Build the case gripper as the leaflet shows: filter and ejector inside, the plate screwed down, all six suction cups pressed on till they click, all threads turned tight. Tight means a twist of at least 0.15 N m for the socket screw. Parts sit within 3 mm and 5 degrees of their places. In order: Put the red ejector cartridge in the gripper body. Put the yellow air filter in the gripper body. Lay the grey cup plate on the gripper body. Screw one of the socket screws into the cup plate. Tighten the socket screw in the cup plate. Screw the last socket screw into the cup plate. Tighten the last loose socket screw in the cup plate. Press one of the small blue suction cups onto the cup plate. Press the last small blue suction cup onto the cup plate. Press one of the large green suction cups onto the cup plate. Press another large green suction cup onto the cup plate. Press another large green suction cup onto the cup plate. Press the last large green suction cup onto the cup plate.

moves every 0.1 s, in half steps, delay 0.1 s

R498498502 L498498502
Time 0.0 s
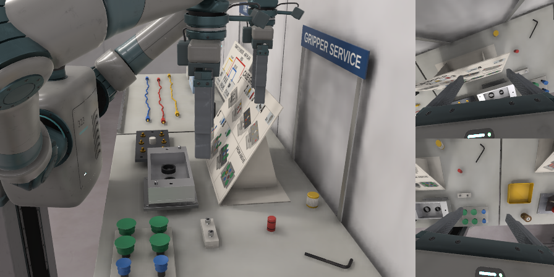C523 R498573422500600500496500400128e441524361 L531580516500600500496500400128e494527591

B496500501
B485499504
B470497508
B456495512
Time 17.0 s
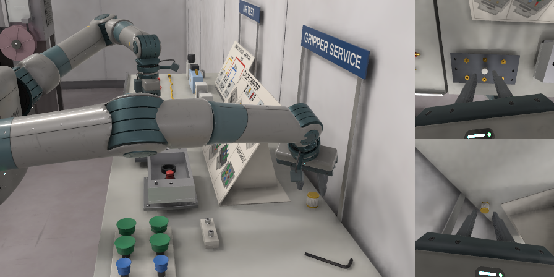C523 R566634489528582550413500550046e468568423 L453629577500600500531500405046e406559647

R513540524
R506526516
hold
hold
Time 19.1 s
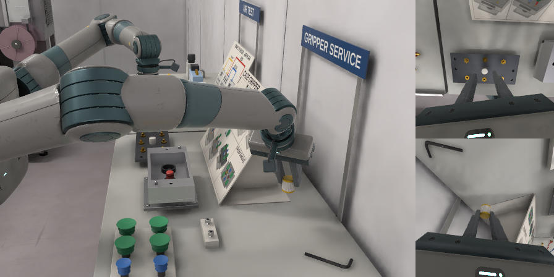C523 R546621477527582551411501545028e456549398 L453629577500600500531500405046e406559647

R352472489500472502500e445484416
R353474504500470502500e451486432
R353476519500470502500
R359482537500470502500
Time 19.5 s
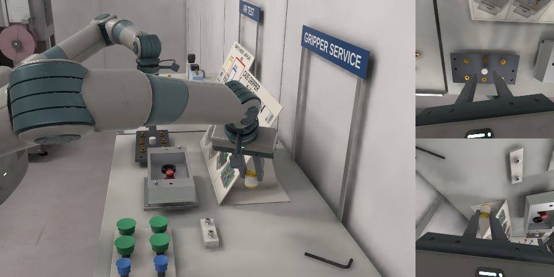C523 R526617474520582554406501533028e446544384 L453629577500600500531500405046e406559647

R364486556500470502500
R374490575500470502500
R386492593500470502500e512480534
R395496604500470502500e522478553
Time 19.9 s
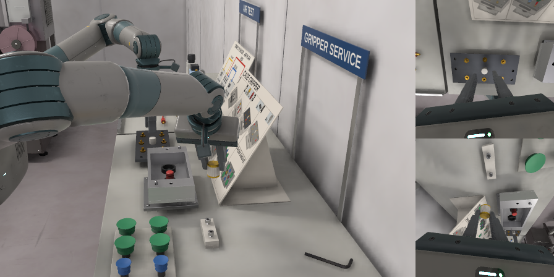C523 R501614482510582557401501516028e441541380 L453629577500600500531500405046e406559647

R406498612500472502500e530480567
R411500616502472500500e535484575
R415500617502474500500
R421510608502476500500
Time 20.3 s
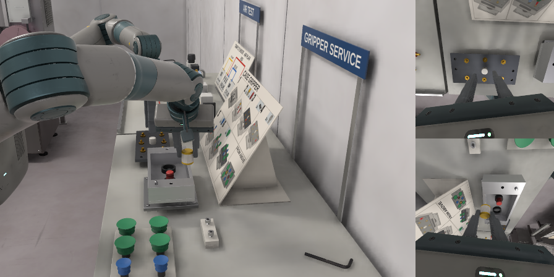C523 R487614497501582557400500502028e444536389 L453629577500600500531500405046e406559647

R432530590502480500500
R451548564502486500500
R471560534
R488550514
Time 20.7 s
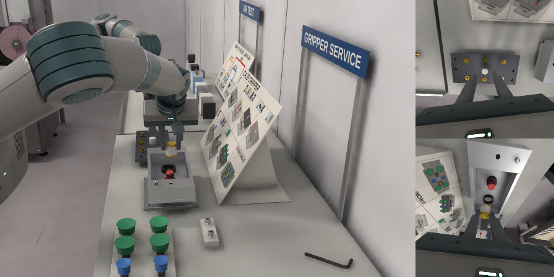C523 R474618516493582557401500488028e450536401 L453629577500600500531500405046e406559647

hold
R497512497
hold
hold
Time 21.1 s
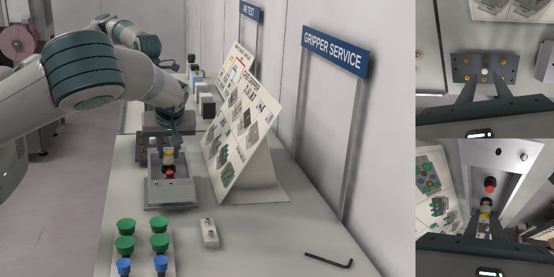C523 R472624518492582557401500487028e452538403 L453629577500600500531500405046e406559647

hold
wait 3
R500498500
hold
hold
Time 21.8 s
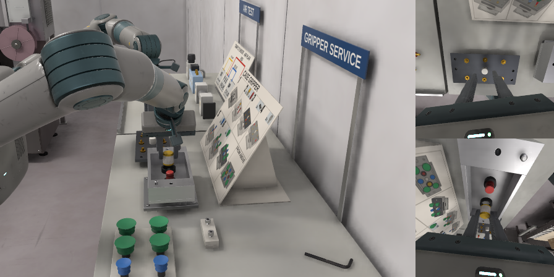C523 R472624518492582557401500487028e452538403 L453629577500600500531500405046e406559647

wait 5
R497500497
R497504497
R497508497
R497510497
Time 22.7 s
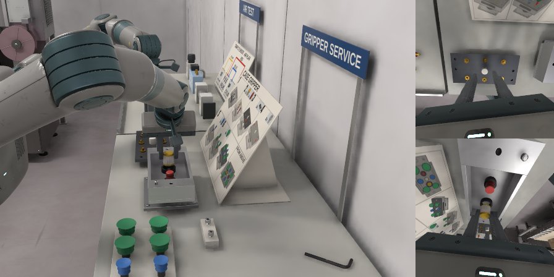C523 R472625518492582557401500487028e452539404 L453629577500600500531500405046e406559647

R497510497
R497510497
R497512497
R499512498
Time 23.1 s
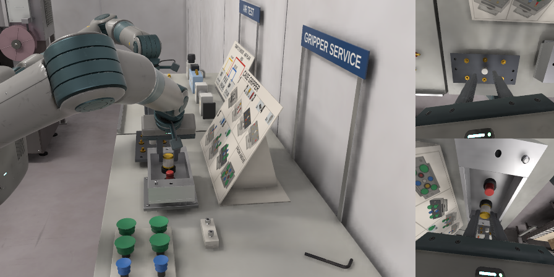C523 R472626518492582557401500486028e453539404 L453629577500600500531500405046e406559647

R499512498
R499510498
R499510498
R498510500
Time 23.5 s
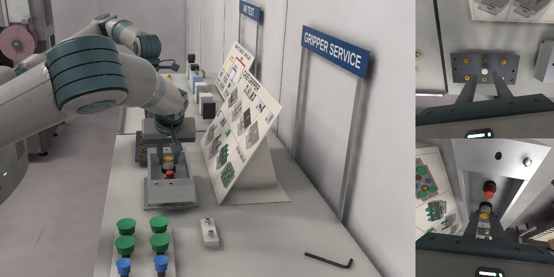C523 R472629517492582557401500487028e454540404 L453629577500600500531500405046e406559647

R498510500
hold
hold
R499498498
hold
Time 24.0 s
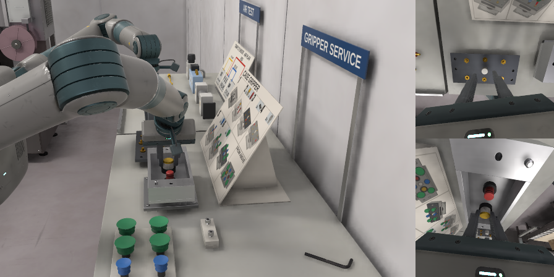C523 R472630518493582557401500487028e454541404 L453629577500600500531500405046e406559647

hold
hold
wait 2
R497498497500500500513
hold
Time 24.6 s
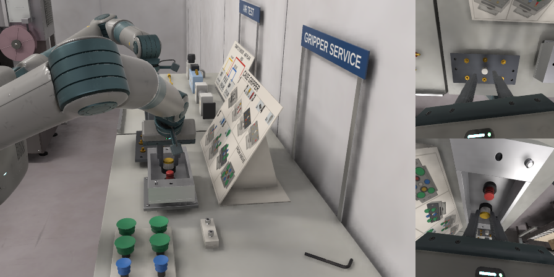C523 R472630518492582557401500487028e454541404 L453629577500600500531500405046e406559647

hold
hold
R498490500 L499506498500500500494
R498466500 L502530499
R502442492499496498500 L504550499
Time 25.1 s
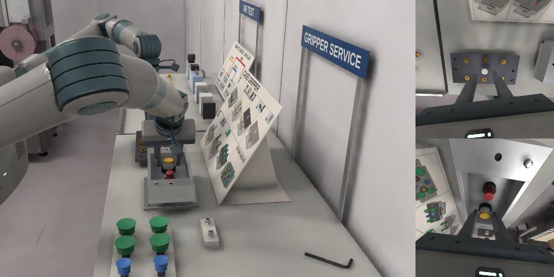C523 R472630517492582557401500487041e454541404 L453629577500600500531500405044e406559647

R506424477499490496500 L504560499
R514428454498482493500 L500550498
R523450425496472491500 L499530498
R532474405495462488497e495542439 L499512498500500500460
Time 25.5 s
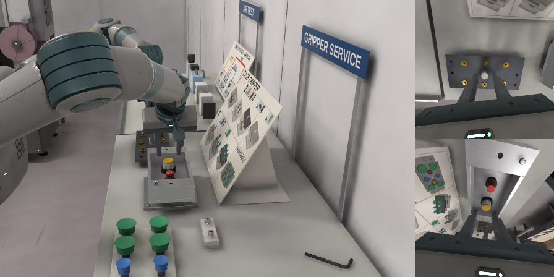C523 R473620515491582556402502482041e451539400 L454638577500600500531500405040e408563648

R538492392493456486500e497548439
R540498389493454486497e497546448
R541500387494454484500e496544451
R541500387494454484500e494538457
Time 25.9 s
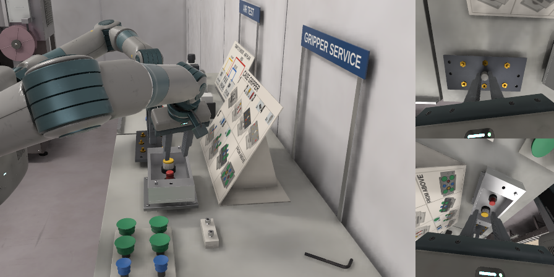C523 R479617499486585551408508461037e450545390 L454639577500600500531500405021e408564648

R541502385494454484500e495534464
R540504390491454485500 L499488498
R535508402491454485500 L499460498
R529510419491454485497 L500422498e494464492
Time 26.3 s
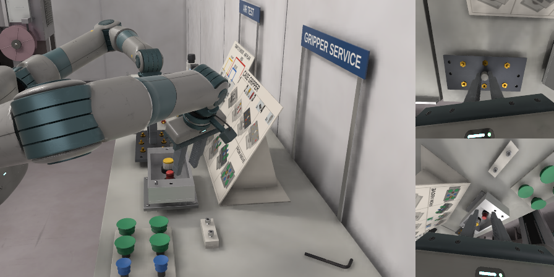C523 R486617481481588544423514438037e448551382 L454639577500600500531500405021e408564648

R520508439492454483500 L499384496e488446489
R513506456492454483500 L503364480500500498500e500434477
R508508467492454483500 L509374449e528428455
R510508469494454484500 L522402415e560428433
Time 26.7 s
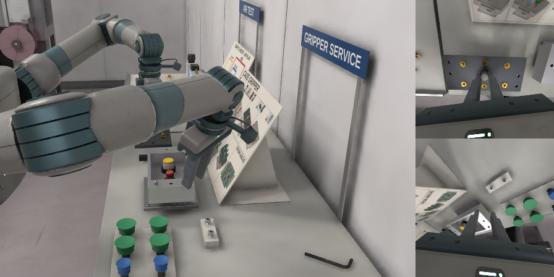C523 R491618470479591536440517422034e449554381 L454628577499600500531500405021e406558647

R510510469494454484500 L531442384e586434414
R512510470494454484500 L536472367e597444401
R509510471494454484500 L536490358e600452391
R509508473492454483500 L536496356e597460384
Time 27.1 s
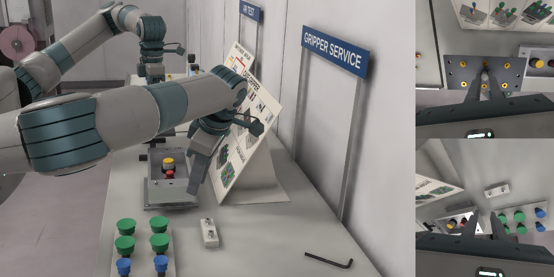C523 R493620465479594526467518407034e450555383 L459613561500600501531501405021e417546635

R508508475492454483500 L536496356e592466379
R508508475492454483500 L536496356e587472376
R510510476494454484500 L536496356e582480372
R510512476494454484500 L538498357e574484368
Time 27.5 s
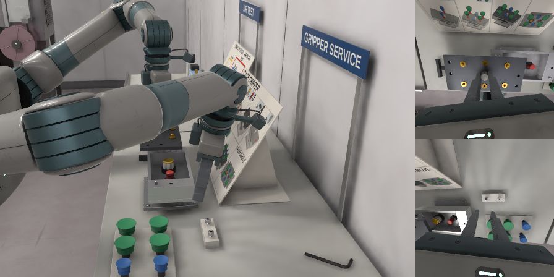C523 R495622461482597517494516401034e451555384 L465614538500600501531501405021e433540615

R510512476493454486500 L538498357e567490366
R510510476493456486500 L535504371e558498376
R512508478494456484500 L525516399e547510405
R512508478494454484500 L517524434e533514436
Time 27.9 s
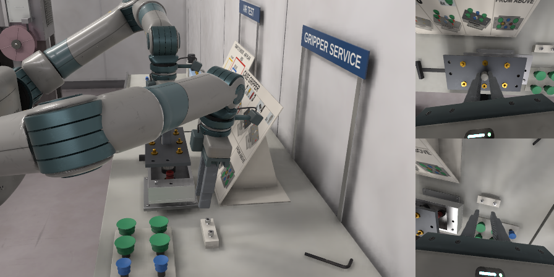C523 R497624456487599509521512403034e451556384 L471614515499600501531501405021e444537594

R511510482494454484500 L508518469
R510512484492454483497 L502508490
R510512486492454483500
R508518485494460484500
